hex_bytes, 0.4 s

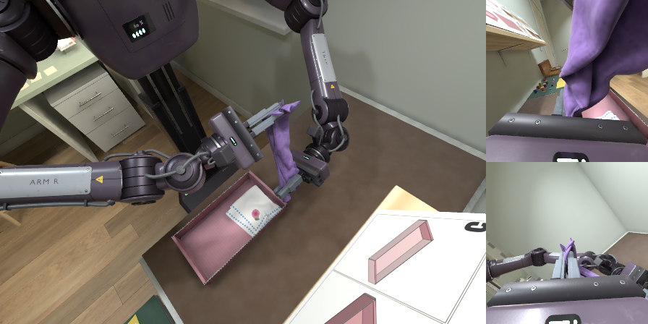R 17 331 318, 81 -4 58, 48 61 -63, 4. L 21 528 234, -73 4 -68, -64 33 70, 4. Base. Camera 736, -12 84 53, 99 14 0

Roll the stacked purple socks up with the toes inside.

77E81A8147E97D7B49FFF7E47457FB7E582B967FFF800800800
